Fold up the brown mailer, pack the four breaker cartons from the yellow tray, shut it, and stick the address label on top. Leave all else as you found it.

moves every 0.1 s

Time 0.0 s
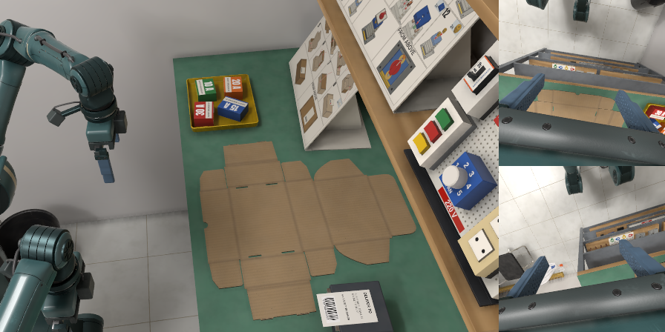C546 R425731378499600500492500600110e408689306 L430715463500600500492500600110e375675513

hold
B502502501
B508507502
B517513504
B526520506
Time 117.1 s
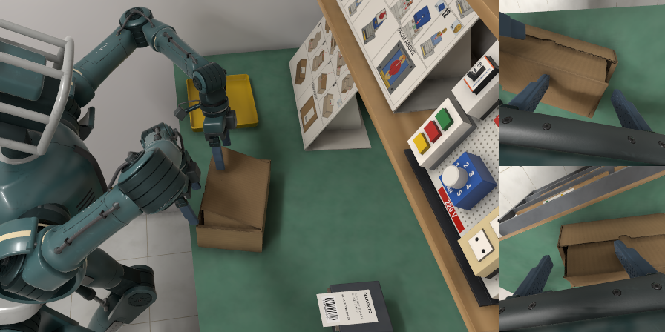C546 R469756464529596499498502600096e464664402 L486754504513598484510514598096e430701570

R487489474499494497500e488485479 L495512503513501498500
R492487467497491495500 L496512504512501499500
R498487462495489494500 L496513504512500499500
R503489459493488492500 L496513503511500499500
R507490457493488491500 L497513503510500499500
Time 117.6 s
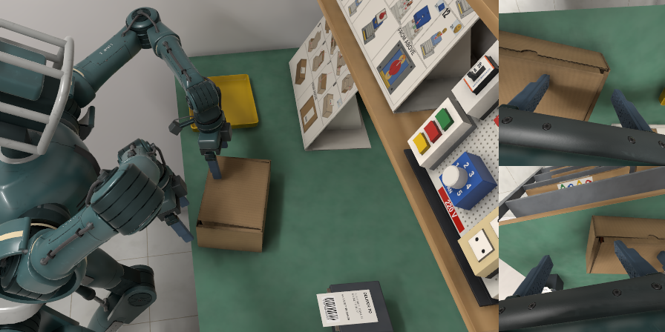C546 R467749445540592498481510598096e457658387 L484760505515599505511493599096e435699566

R511492456493488490500e484495461 L497515502508500499500
R511495465494490492500e486497468 L497514501506500500500e507498494
R506498482496495496500
R502499495 L498506501502501501500
hold
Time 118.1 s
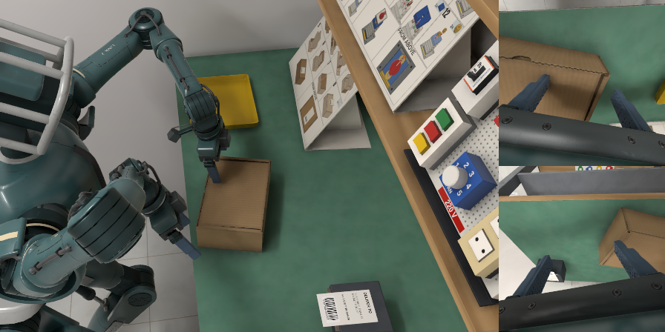C546 R471747434548588497471519594096e452656374 L483762506517598511510487599096e437699564

hold
R514500495495494497460 L499492501
R527500490490489494460 L501479503
R531501485488487493460 L511474506
R528501483488486492460 L519478510501500501500
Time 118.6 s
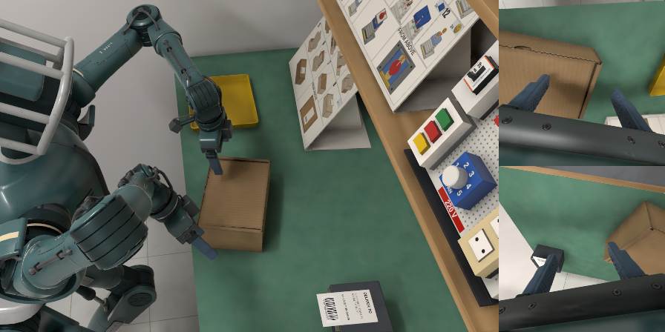C546 R481748429555583494459533585073e453658372 L486755508516598512511486598096e436696564

R527502482488486492460e506511484 L525487513
R527502482488486492468e512521478 L529493515500500501500
R527502482488486493500e513527473 L530497515500500501500
R526501482488486493500e510528471 L530497516500500501500
R525501481488486492500e507529470 L530497516
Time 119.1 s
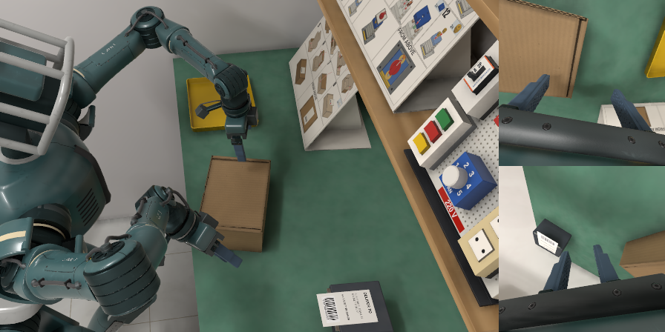C546 R494748420567574493445555563036e458668360 L501752516513598512511487598096e439696562

R524501481488486492500e504531469 L528498515500500501500
R524502481488486492500e501532469 L518499509
R524501482489487492500e497531471
R525501483488486492500e494532471
R526501484488486492500e492532473 L500500500
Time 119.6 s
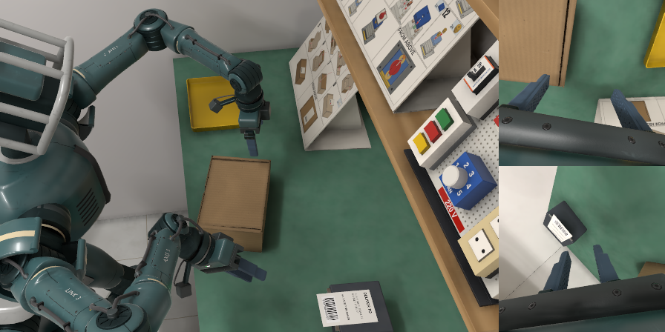C546 R507749411578563497441574534036e457685344 L507751519512599512511487598096e442697559

R527501483488486492500e489532474
R526501483488487493500e487531475
R526501484488486493500e485530477 L500500500
R526504485488486493500e486529481
R528515487490488493500e492525488
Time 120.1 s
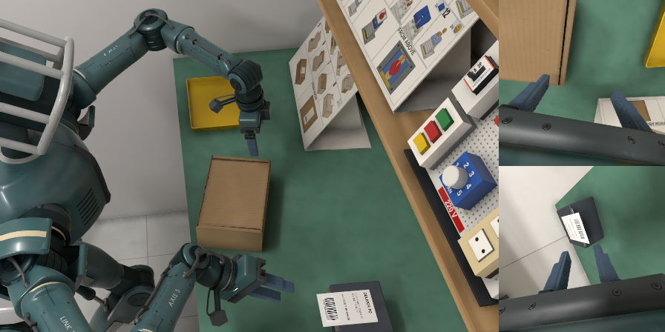C546 R521751403585553505447585503036e451700332 L507751519512599512511487598096e441696559

R527526490492491495500
R518521495
R506508499499498499500
hold
hold
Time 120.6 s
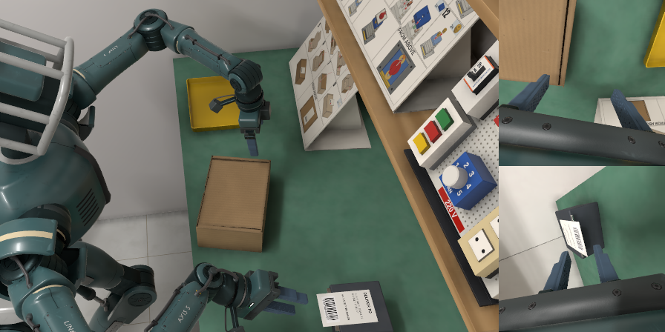C546 R527757401586550508450586495036e451705331 L507751519512599512511487598096e441697559

R511509499
R521516498
R524517499
R520512501
R514507501
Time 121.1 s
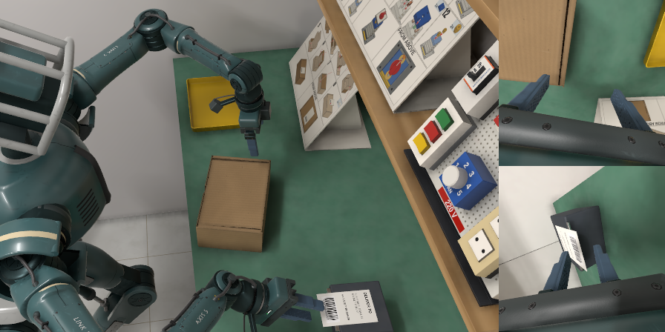C546 R537764401586550508450586495036e456707335 L507751519512599512511487598096e442697559

R509504501
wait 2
R500500500
hold
R500500500500500500464
R500500500
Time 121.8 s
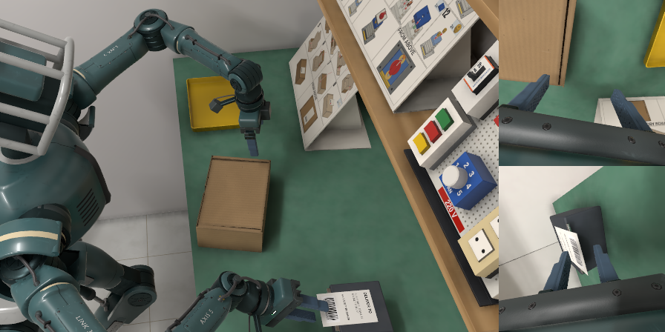C546 R538764401586550508450586495035e457707336 L507751519512599512511487598096e441697559

hold
hold
hold
hold
hold
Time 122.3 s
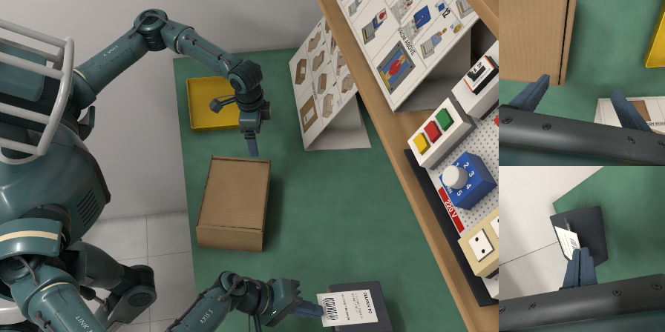C546 R538764401586550508450586495001e457707336 L507751519512599512511487598096e442697559

hold
hold
hold
hold
R500496500
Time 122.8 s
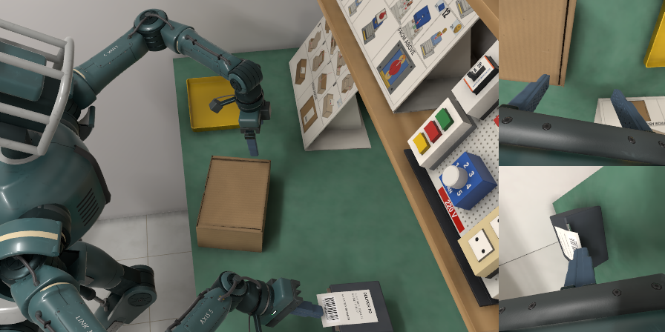C546 R538764401586550508450586495000e457707336 L507751519512599512511487598096e441697559

R500491500
R501484500
R502477501
R500464501e493483497
R496455504e492478498
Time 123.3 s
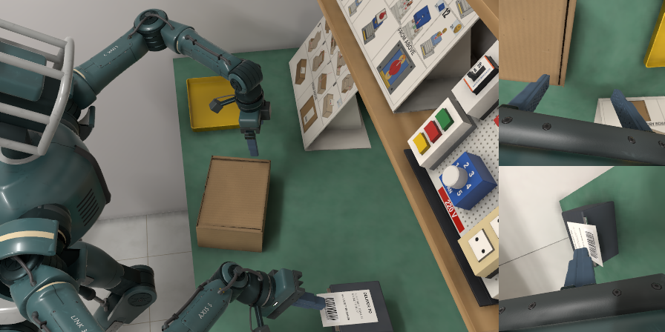C546 R539754401586550508450586495000e455703335 L507751519512599512511487598096e441697559

R487459514500501500500
R478471527500502500500
R471484535500504500500
R467493539500504500500
R465498541500504500500e526484535
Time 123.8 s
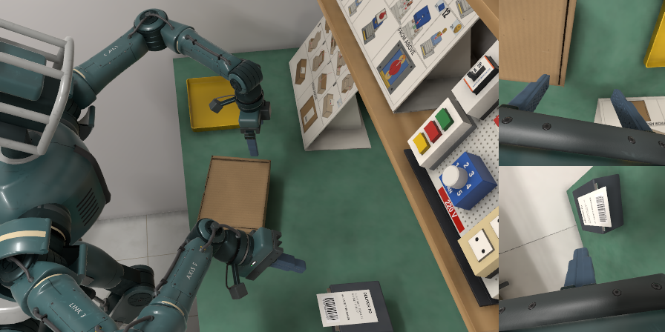C546 R527740415586550504450586497000e460695342 L507751519512599512511487598096e442697559

R466499541500504500500e527484541
R466498542500504500500e527485546
R466499540500503501500e523487550
R465498541500503501500
R465498541500504500500
